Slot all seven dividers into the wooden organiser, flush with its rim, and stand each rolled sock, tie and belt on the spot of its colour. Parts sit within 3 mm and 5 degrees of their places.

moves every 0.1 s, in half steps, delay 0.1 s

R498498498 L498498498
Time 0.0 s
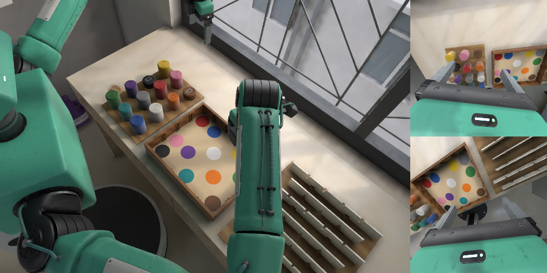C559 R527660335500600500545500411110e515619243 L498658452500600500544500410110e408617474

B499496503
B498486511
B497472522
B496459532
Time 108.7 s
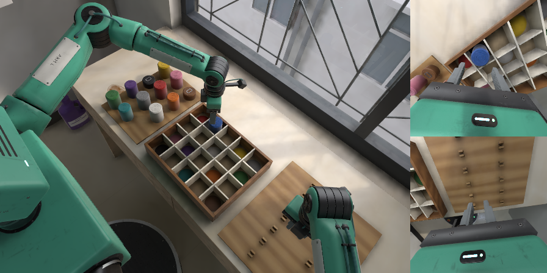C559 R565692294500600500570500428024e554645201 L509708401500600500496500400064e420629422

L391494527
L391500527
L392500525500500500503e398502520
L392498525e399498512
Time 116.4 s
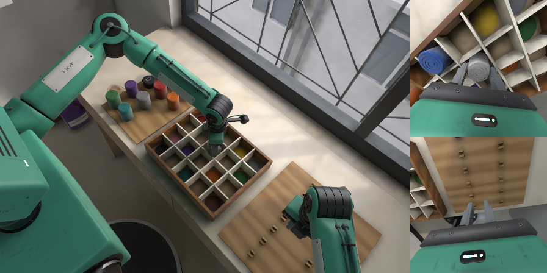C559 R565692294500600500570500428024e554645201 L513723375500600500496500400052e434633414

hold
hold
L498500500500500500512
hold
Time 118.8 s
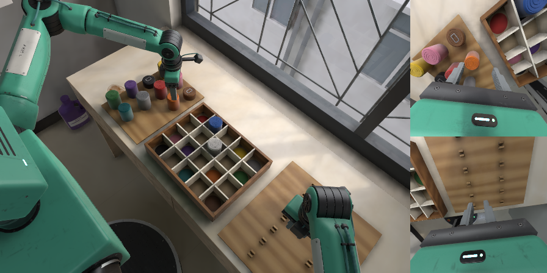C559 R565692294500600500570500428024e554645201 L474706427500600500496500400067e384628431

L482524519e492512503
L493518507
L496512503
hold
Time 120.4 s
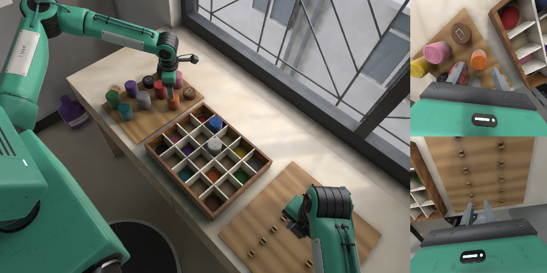C559 R565692294500600500570500428024e554645201 L472712431500600500496500400067e381631432

L498546498500500500493
L498538500
L498524498
L498510498
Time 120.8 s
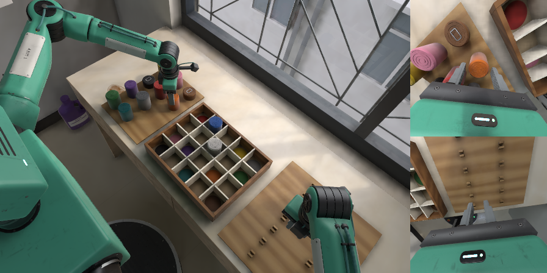C559 R565692294500600500570500428024e554645201 L472721430500600500496500400060e382636432

hold
hold
L498498498500500500482
hold
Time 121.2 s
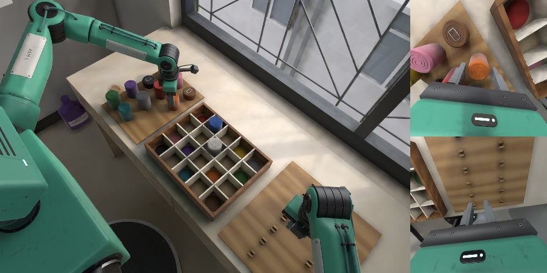C559 R565692294500600500570500428024e554645201 L472722430500600500496500400060e383636433

hold
hold
hold
hold
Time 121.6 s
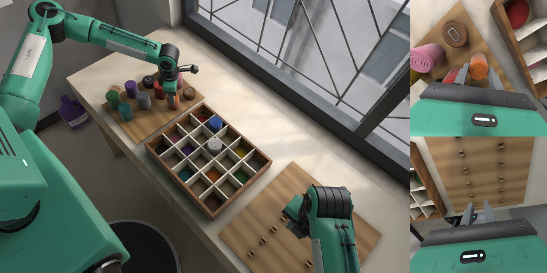C559 R565692294500600500570500428024e554645201 L472722430500600500496500400045e383636433

L498484500500500500497e504488497
L498464500
L500434498
L501412494
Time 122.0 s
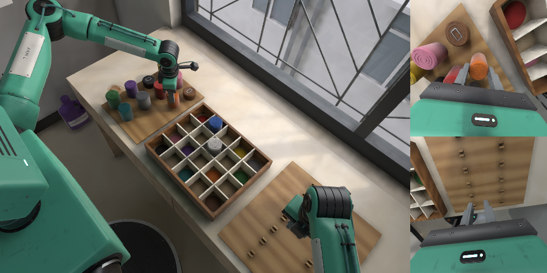C559 R565692294500600500570500428024e554645201 L472717430500600500496500400044e382634432

L509404479e503456490
L522414455
L536446428500500500500
L546482409
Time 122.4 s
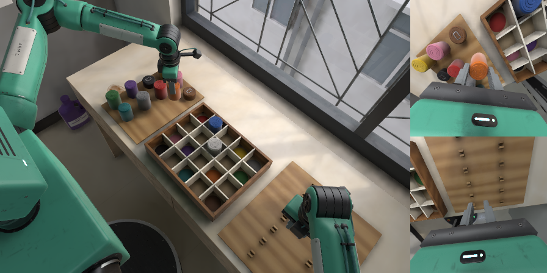C559 R565692294500600500570500428024e554645201 L475699423500600500496500400044e382626430

L551496402e573484488
L553498400e578480483
L553498400e580484479
L549500400e580490477
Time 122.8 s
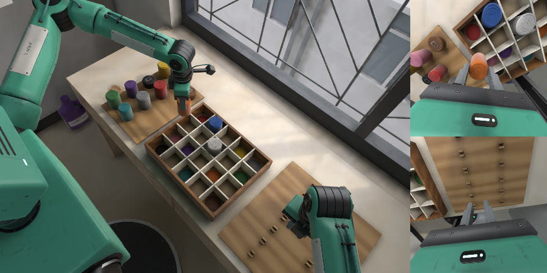C559 R565692294500600500570500428024e554645201 L486698402500600500496500400044e396621427

L549498402e581492472
L551498400e584492468
L551498400e586494462
L551498402e583494458
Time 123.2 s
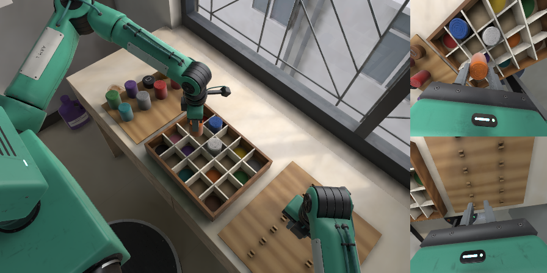C559 R565692294500600500570500428024e554645201 L498698380500600500496500400044e414619421

L549498404e582498454
L547498406e580500450
L541506418e570506454
L535516431e561512459
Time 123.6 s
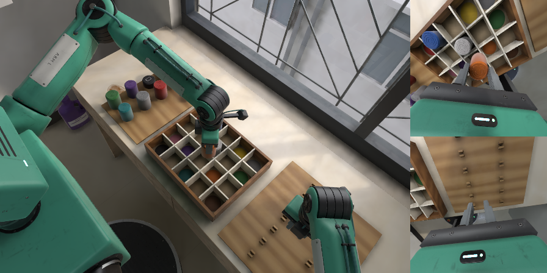C559 R565692294500600500570500428024e554645202 L508698359500600500496500400044e432617410

L520528457
L507536481
L501530494
L498520498
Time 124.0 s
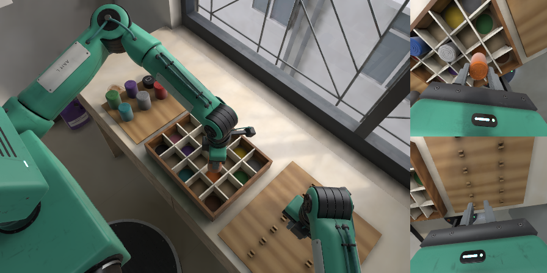C559 R565692294500600500570500428024e554645202 L513705350500600500496500400044e441620404

L498508500
hold
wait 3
L496498501
L494498501
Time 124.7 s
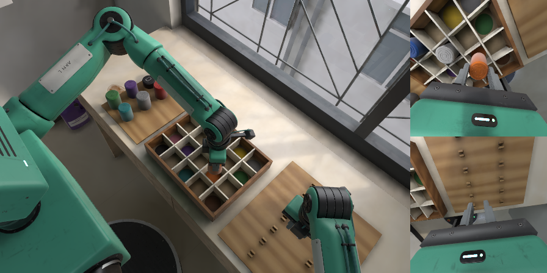C559 R565692294500600500570500428024e554645202 L513707350500600500496500400044e442622404

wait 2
L498498500
hold
L498500500
L498510498
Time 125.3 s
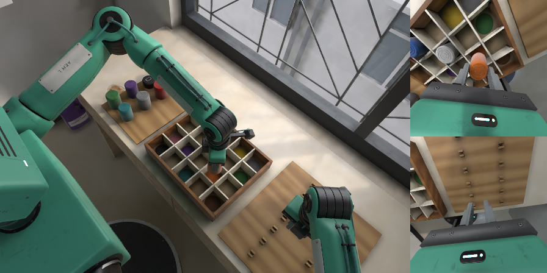C559 R565692294500600500570500428024e554645202 L513707350500600500496500400044e441622405

L497524496502500500500
L496540499e515520494
L498550498e516526496
L498550500e514530498
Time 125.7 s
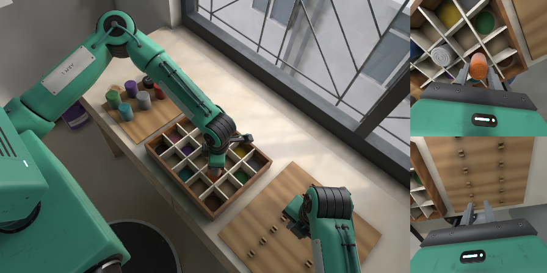C559 R565692294500600500570500428024e554645202 L513714350500600501496501400044e443624404

L498544500e512528498
L496530501e508518499
L496516501
L498506498
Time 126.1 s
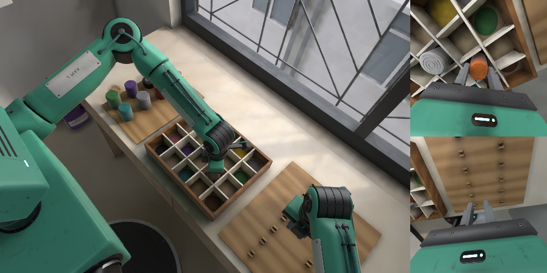C559 R565692294500600500570500428024e554645202 L513722350500600501496501400044e445629404

hold
hold
hold
L498500500500500500516
hold
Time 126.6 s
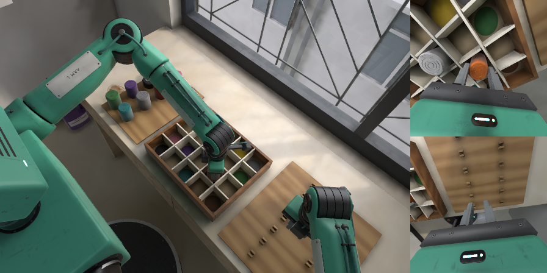C559 R565692294500600500570500428024e554645202 L513723350500600501496501400044e446630404

hold
L496498501
L496490501
L496476501
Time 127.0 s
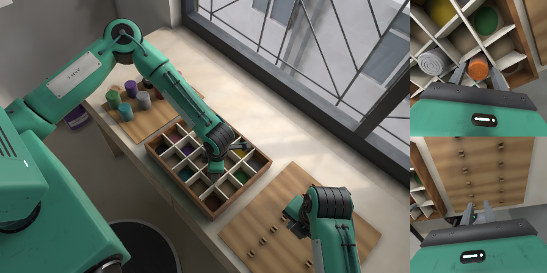C559 R565692294500600500570500428024e554645202 L513723350500600501496501400060e446630404

L494452501
L490426503
L470422518e460456518
L441442541498500500500e437464537
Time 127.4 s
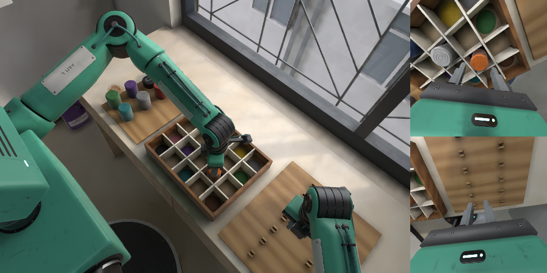C559 R565692294500600500570500428024e554645202 L511711351500600501496501400060e443625405

L419468558e420476550
L410488565e412488553
L408496565500500500503e406496552
L408500563e405500546
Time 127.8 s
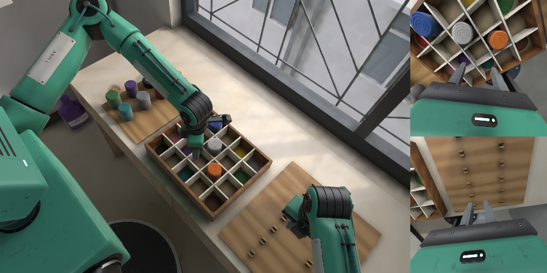C559 R565692294500600500570500428024e554645202 L494705364501600500496500400060e426618415

L408500563e399502542
L406498566e396506537
L408498565e393510531
L408500565e389512526
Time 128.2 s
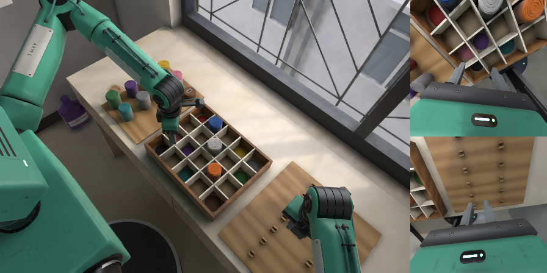C559 R565692294500600500570500428024e554645201 L475705378501600500496500400063e403618425

L410500563500500502503e386516520
L408500563e383520512
L408498563e379524505
L410498563500500500500e380528497
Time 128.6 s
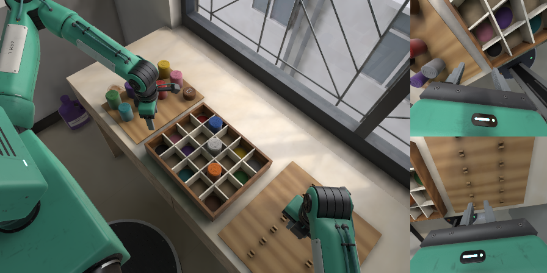C559 R565692294500600500570500428024e554645201 L455705393500600500496500400066e377622429

L410500565e380534491
L410500563e384538482
L416500560e394548479
L426500551500500500503e410554476
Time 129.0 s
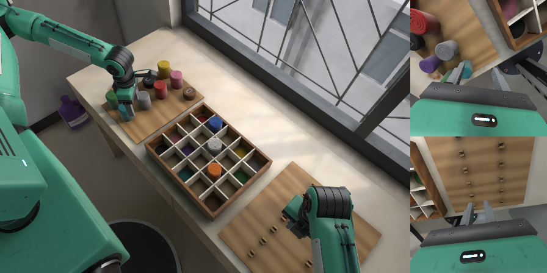C559 R565692294500600500570500428024e554645201 L436705407501600500496500400066e349629427

L441506541e432546479
L460520530
L478524517
L491520505
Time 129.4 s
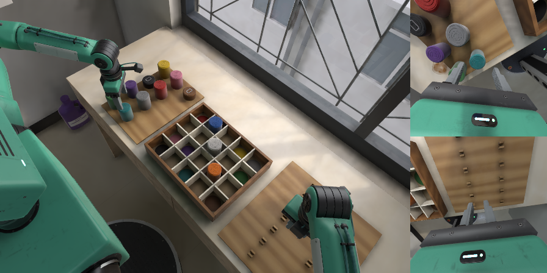C559 R564692294500600500570500428024e554645202 L425708416501600500496500400069e333640423

L498512500
hold
hold
L498498498
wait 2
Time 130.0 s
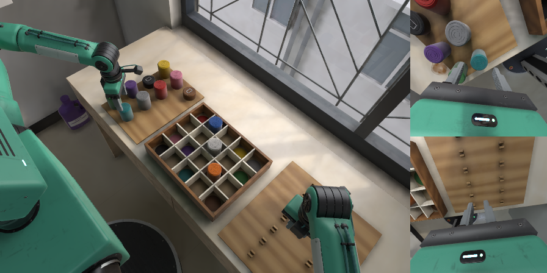C559 R565692294500600500570500428024e554645202 L425711416501600500496500400069e332641422

hold
L502498498
hold
hold
hold
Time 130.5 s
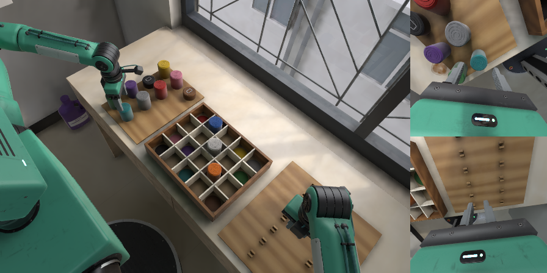C559 R565692294500600500570500428024e554645202 L425711416501600500496500400069e333641423

L498512498
L498528498
L498540498
L498544498502500502491e513520508
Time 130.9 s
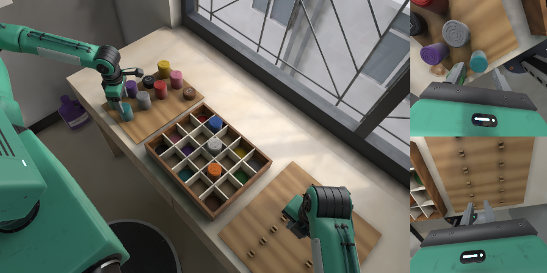C559 R565692294500600500570500428024e554645202 L425715416500600500496500400069e333641423

L498536498
L500524498
L500510498500500498500
hold
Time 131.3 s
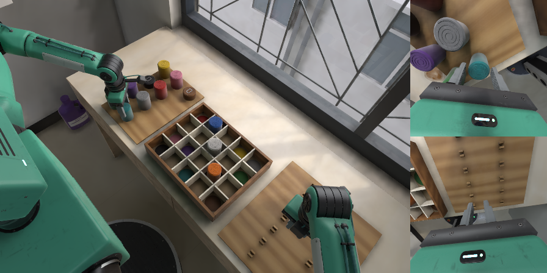C559 R565692294500600500570500428024e554645202 L425722416500600501496501400060e335644424

hold
L498498498500500500482
hold
hold
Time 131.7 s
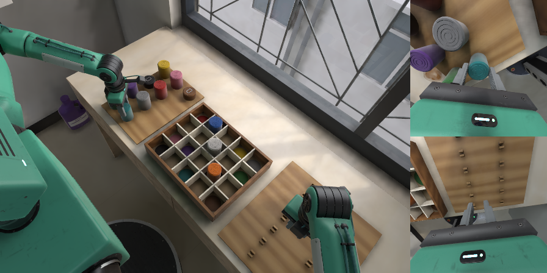C559 R565692294500600500570500428024e554645202 L425722416500600500496500400048e334645424

hold
hold
hold
L500484500
L500464500
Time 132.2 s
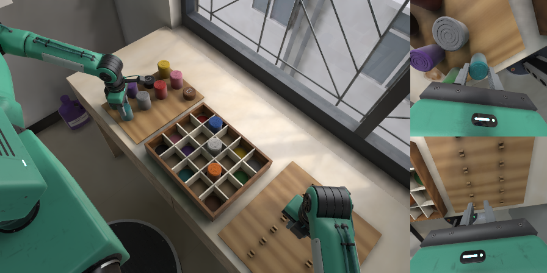C559 R565692294500600500570500428024e554645202 L425722416500600500496500400044e334645424

L498434498
L501412496
L517408479e515466504
L537418460
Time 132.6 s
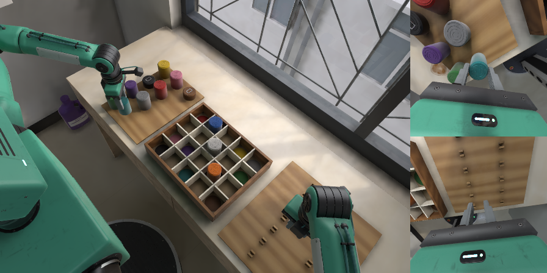C559 R564692294500600500570500428024e554645202 L425709416500600500496500400044e332643423

L556450442
L573480427
L578496420e613456529
L579498418e622456521
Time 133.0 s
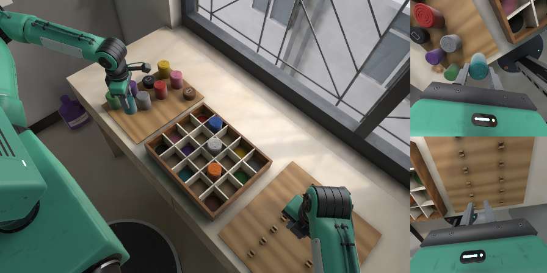C559 R565692294500600500570500428024e554645202 L437698404500600501496501400044e347633427

L577500418e623462513
L578500420e626468505
L578498420e629472496
L578498420e626476488
